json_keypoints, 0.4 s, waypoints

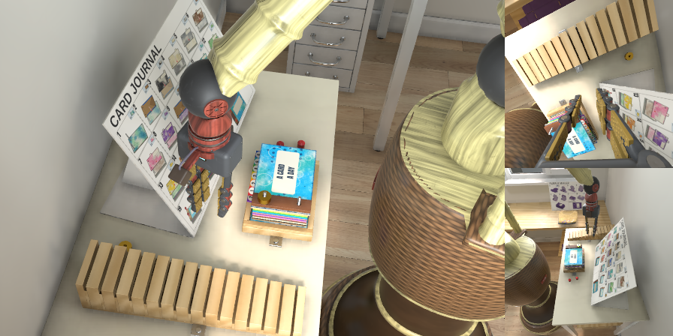R 424 332 941, 1 -4 -100, 100 -6 1, 32. Camera 99 953 1876, 24 -59 -77, -90 -43 5
{"arm": {"points": [423.2, 337.6, 1061.0, 398.1, 333.8, 940.9, 449.6, 330.9, 941.3]}}

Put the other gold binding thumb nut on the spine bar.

{"arm": {"points": [524.3, 407.3, 1020.5, 499.7, 397.9, 900.6, 550.9, 404.6, 900.7]}}
